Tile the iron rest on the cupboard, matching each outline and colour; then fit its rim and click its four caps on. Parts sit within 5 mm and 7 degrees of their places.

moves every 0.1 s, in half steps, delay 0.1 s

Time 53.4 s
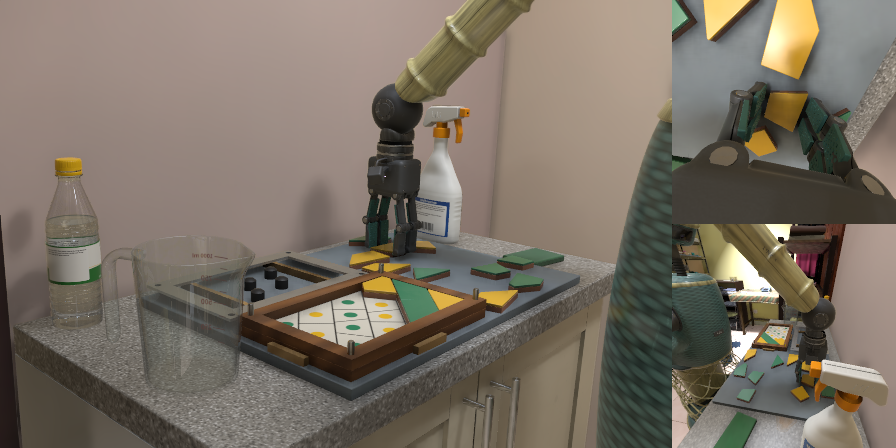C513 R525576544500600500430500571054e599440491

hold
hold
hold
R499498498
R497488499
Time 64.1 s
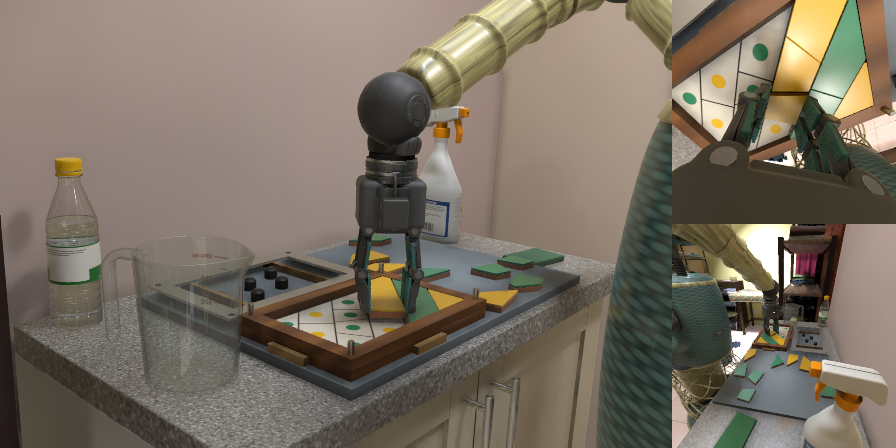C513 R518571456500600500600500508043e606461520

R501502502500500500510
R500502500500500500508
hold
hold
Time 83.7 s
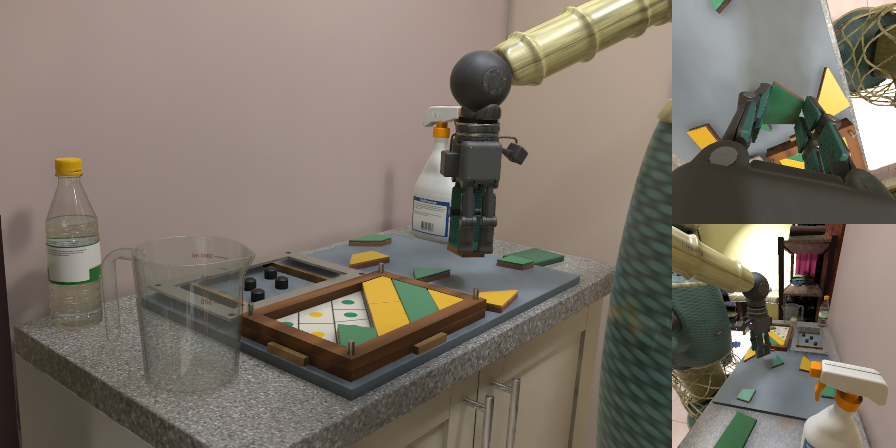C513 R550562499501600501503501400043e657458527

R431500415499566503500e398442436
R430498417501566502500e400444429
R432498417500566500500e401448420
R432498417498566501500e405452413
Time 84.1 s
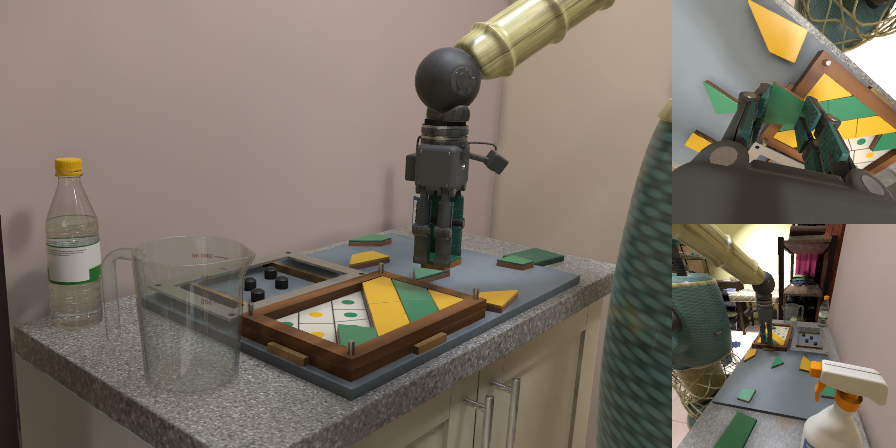C513 R535562481501600501454501411043e634444513

R432498417499566503500e410456407
R432500417501566502500e412462402
R430498417500566500500
R432500419498564501500
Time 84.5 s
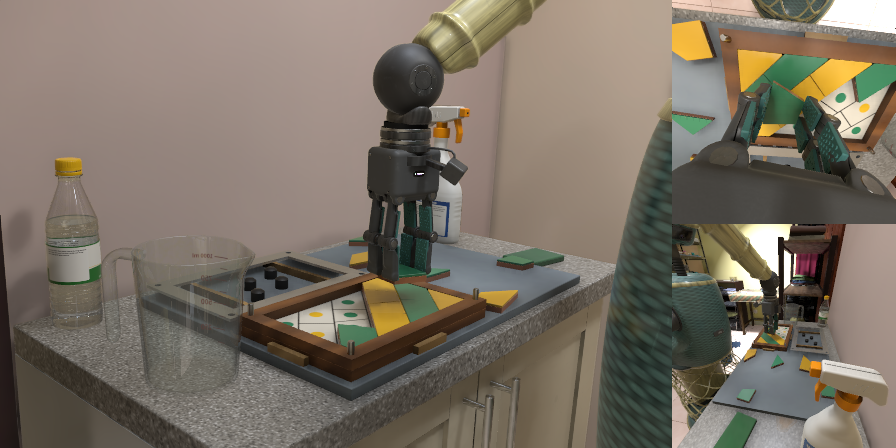C513 R520562463500600501417501444043e614434492

R445510432498556501500
R459520450499546503500e446494429
R477526474501532502500e463500457
R492526494500520500500
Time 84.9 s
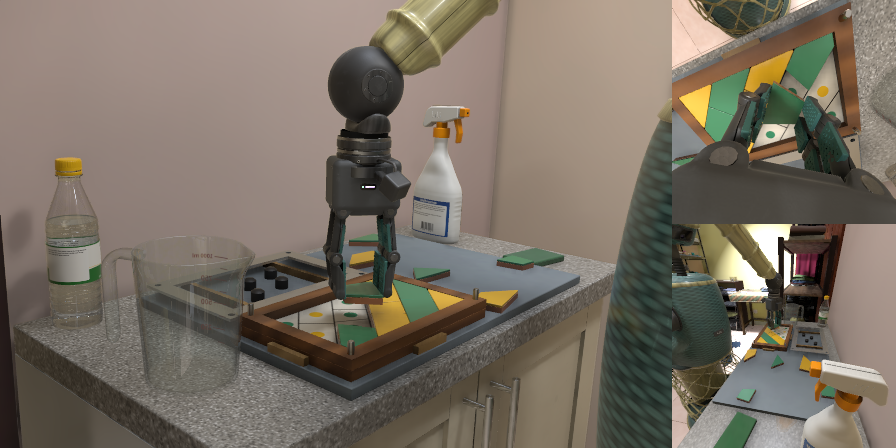C513 R508565448501600500401501483043e598431472

R500524500498510501500
R500518500
R500512500
R500506500
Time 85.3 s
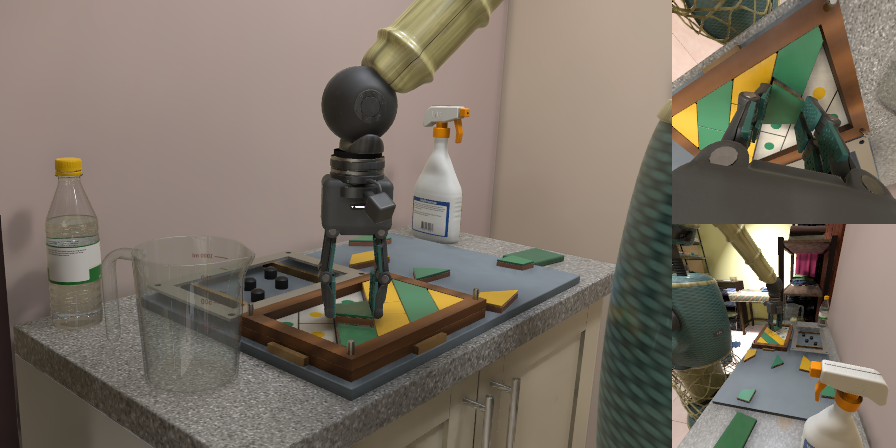C513 R507570447500600499400500493043e594432469

hold
hold
R500500500
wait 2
R503500497
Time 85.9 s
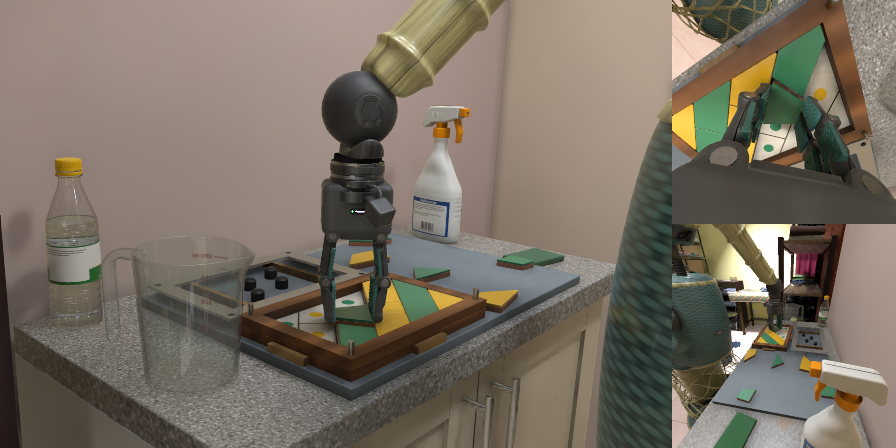C513 R507571447500600500400500493043e593432469

R506500494
hold
R501500497500500500510
R500502500
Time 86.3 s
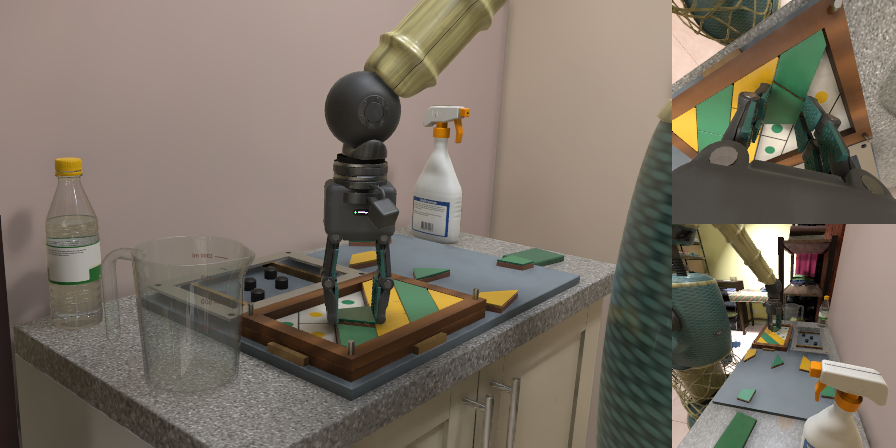C513 R508571446500600500400500493043e594431469

hold
hold
R500498500
R500490500
R501480502500502500500
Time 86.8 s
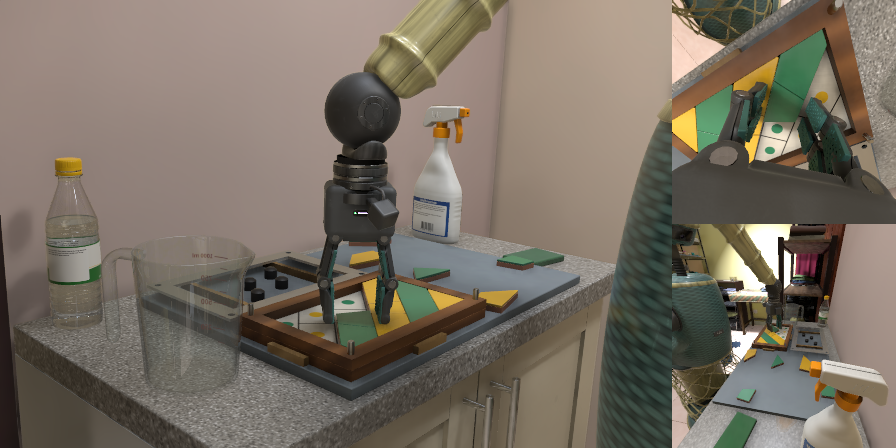C513 R508571446500600500400500493053e594431469

R508472518500512500500
R517472541500524500500
R529482564500528500500e542486514
R537494583500528500500e541492525
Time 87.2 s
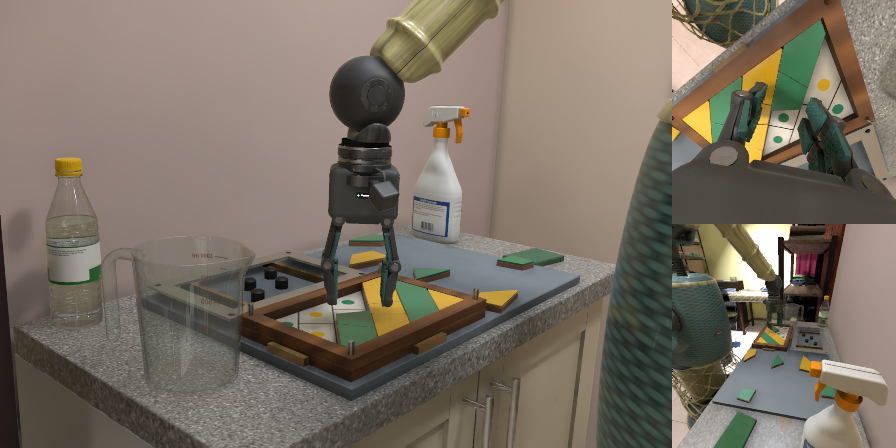C513 R511566452500600500400500505053e601428470

R539500590500530500500e541494525
R539500590502530499500e538494521
R539500588502528499500
R537500589501528497500
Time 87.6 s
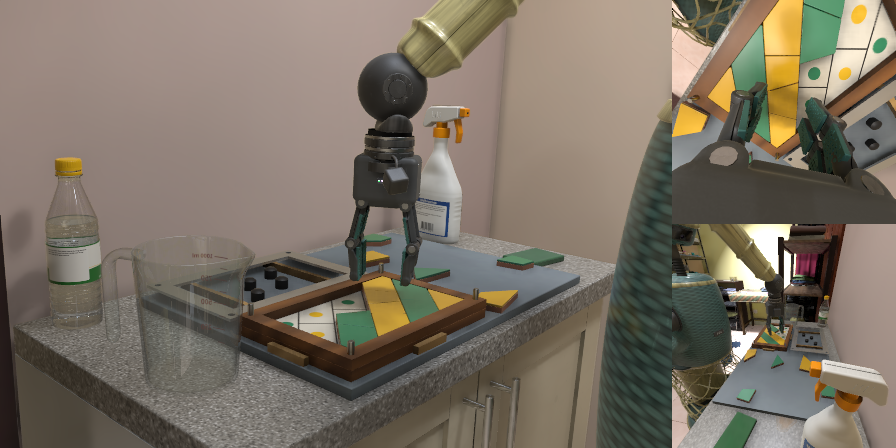C513 R518565469499600500403500524053e609427474

R537500589499530498500
R537500589500530500500e531500519
R539500588502528499500e529500518
R539500588502528499500e524500517
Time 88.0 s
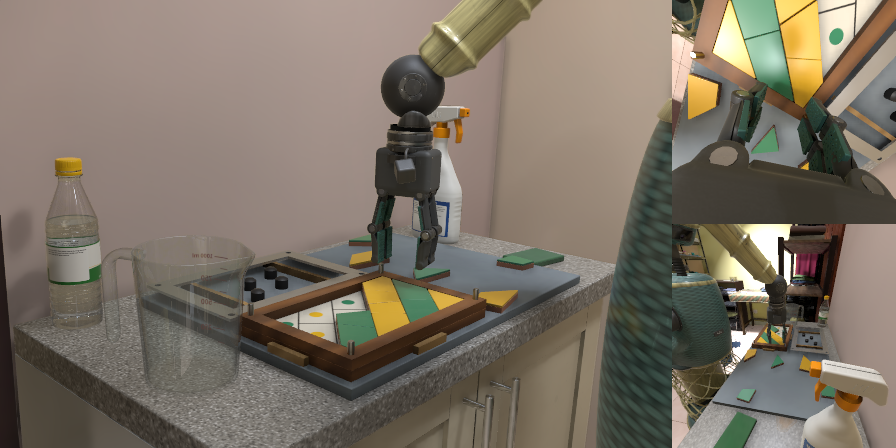C513 R527565489500600499411500545053e616427479

R535506585502528499500e518502517
R531514578502528499500e509506514
R521524552502528499500e490506503
R509530522502526499500e475504495
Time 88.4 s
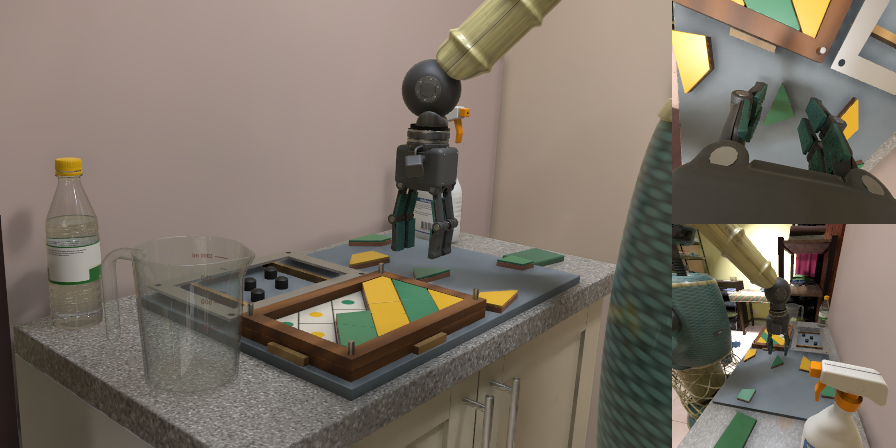C513 R535567508499600499422500563053e621428484

R501522504501516497500
R500510500
hold
hold
